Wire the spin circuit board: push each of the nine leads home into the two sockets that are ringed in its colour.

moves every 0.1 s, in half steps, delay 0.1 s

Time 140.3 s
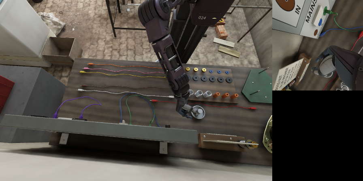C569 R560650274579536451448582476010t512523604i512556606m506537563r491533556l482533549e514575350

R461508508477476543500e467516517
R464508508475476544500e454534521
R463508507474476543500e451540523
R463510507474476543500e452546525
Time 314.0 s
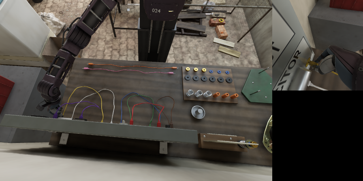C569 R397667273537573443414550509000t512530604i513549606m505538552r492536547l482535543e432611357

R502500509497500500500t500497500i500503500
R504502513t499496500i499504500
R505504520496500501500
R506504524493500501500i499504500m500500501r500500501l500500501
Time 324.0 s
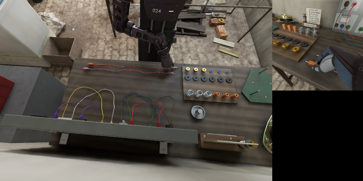C569 R556679358557582497494500400001t513530605i513550605m506537561r492534554l482533549e472645415

R500460500t501505498i501495498m500500497l500500498e497500494
R501472499r500500498l500500498
R501486499i500495499m500500498r500501498
Rl500501499
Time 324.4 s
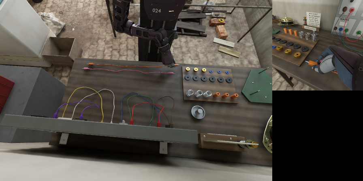C569 R555673358557582497494500400001t514530604i513550605m506537558r492534552l482533546e472645415

R501500499
hold
R503500497t500507498i501493497
R512496489t501509497i502490496m500500498r500500499l500500499
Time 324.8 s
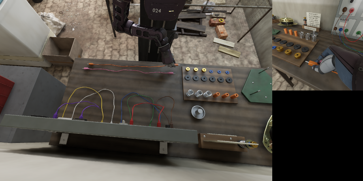C569 R556673358557582497494500400001t514530604i513550606m506537557r492535551l482534546e473645415

R518490478501502499500t501510497i502489496r500500498l500500498
R516480458504506496500i502490497m500500498
R508470438509510495500m500500498r500500498l500501498
R482462427513514493500
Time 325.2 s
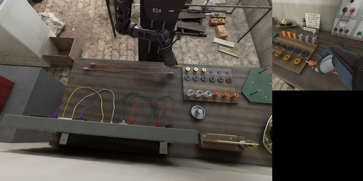C569 R558668350559581497490504401001t514530604i514550605m506537555r492535549l482534544e478648409

R452460424517518489500e491508446
R434460428519522485500m500501498r499501499e475504449
R429464435519524485500
R443474452517522489500
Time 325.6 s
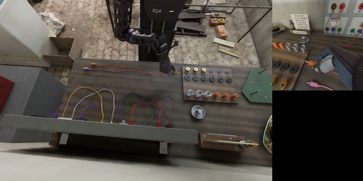C569 R546660335566575499476519405001t514530604i514550606m506538553r491535548l482535543e475649399

R458482466515520489500
R467486470513518491500
R472482472510516491500e427480420
R462482467515522486500e363446365
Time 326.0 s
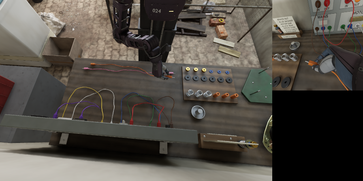C569 R538655328571570497466530411001t514530604i514550606m506538552r491536547l482535543e468648391

R437484455522534483500t502511497i501488496r500501499e373432385
R430478450526540479500t502513496i501486495e419446441
R437474455527540476500t502511497i501489496e442458469
R444476459524538476500e446458476
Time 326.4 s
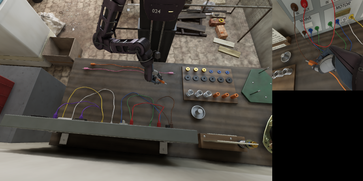C569 R525651318579559488451551430001t515530605i513550605m506538552r491536547l482535543e448636374

R442476458522540474500t501513495i502487495e444454478
R441476456521540473500t501515494i503485494e447452484
R441476456521540473500t500513495i502487495e456460494
R443476455521538473500t500510496i502489496e470472503
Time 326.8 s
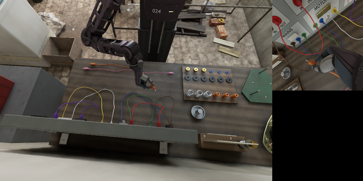C569 R512645308584546472446571456001t515531604i514549605m506538552r491536547l482535543e437626371

R443474455520538471500t501513496i502487495e477478507
R437474452518538472500t501515495i503485494
R430472447517538471500t501517494i503483493
R429470440517536471500t501519492i503481492
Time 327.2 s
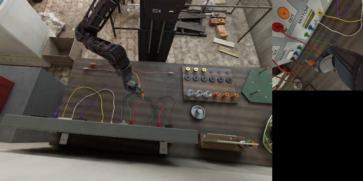C569 R498639297582533454454587481001t515531605i514549605m506538552r491536547l482535543e432622372

R431470436514532474500t501521491i503479490
R435470432512526478500
R442474431509522481500
R456480432508518485500t502520491
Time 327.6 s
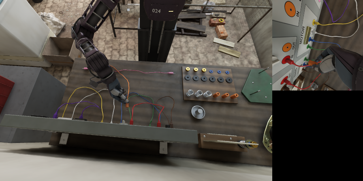C569 R483632282577524440469595498000t514531604i515549605m506538552r491536547l482535543e432619368

R477488440505512490500
R491496454502506496500e511492468
R497498470e502488479
R499498484500502500500t503517493i502482492e498490489
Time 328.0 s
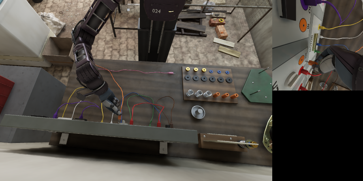C569 R479631271574522437474596502000t514531604i515549605m506538552r491536547l482535543e434617361

Rt502511496i500488495
Rt501509497i500490496
hold
hold
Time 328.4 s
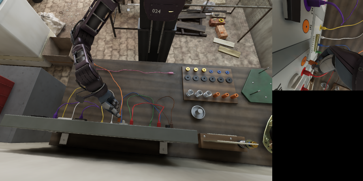C569 R479631271574521436474597502001t516530604i513550605m506538552r491536547l482535543e434616360

hold
hold
R503498503
R504498504
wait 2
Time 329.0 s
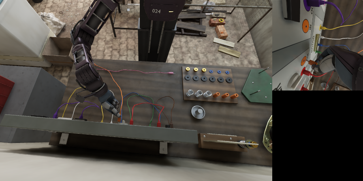C569 R479631271574521436474597502001t516530604i513550605m506538552r491536547l482535543e434616360

hold
R503500500492494500500
R501500499484490501500
R501498499487494501500
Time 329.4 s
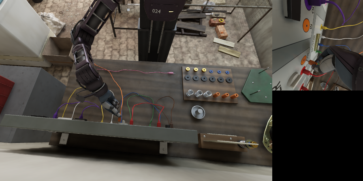C569 R479631271576518438474596496001t516530604i513550605m506538552r491536547l482535543e433617361

R502498496t499509497
R503498494
R503498494
R500498492
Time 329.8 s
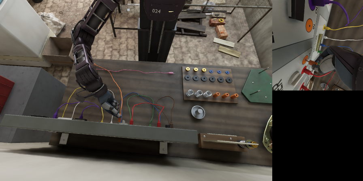C569 R479631270577517438474596494001t515530604i513550605m506538552r491536547l482535543e434617361

R500498489
R502498487
R502498487t500510497i502488496
Rt501513496i502486495
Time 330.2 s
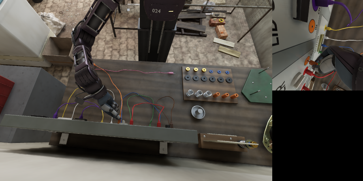C569 R479630268577517438474596494001t513530604i513550605m506538552r491536547l482535543e435617359

Rt503515495i503484494
Rt503517494i503483493
Rt504519493i504481492
R503498497t503521491i504479490
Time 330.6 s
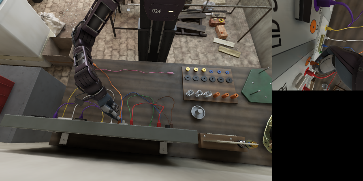C569 R479631267577517438474596494000t514531604i513549605m506538552r491536547l482535543e435617359

hold
hold
hold
hold
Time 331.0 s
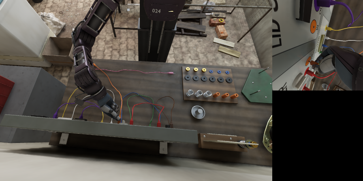C569 R479630267577517438474596494000t514531604i513549605m506538552r491536547l482535543e435617359

hold
hold
hold
hold
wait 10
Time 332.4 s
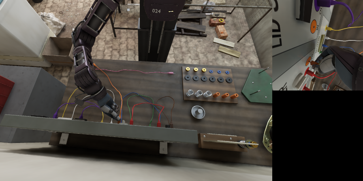C569 R479631267577517438474596494000t514531604i514549605m506538552r491536547l482535543e435617359

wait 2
R503498494t504522490i504477489
R502500490t504524489i505476488
Ri505475488
hold
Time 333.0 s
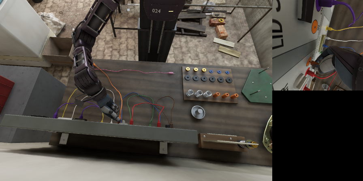C569 R479631266577517438474596494000t515531604i513549605m506538552r491536547l482535543e436617358

Rt502522490i504478489
Rt503524489i505476488
hold
hold
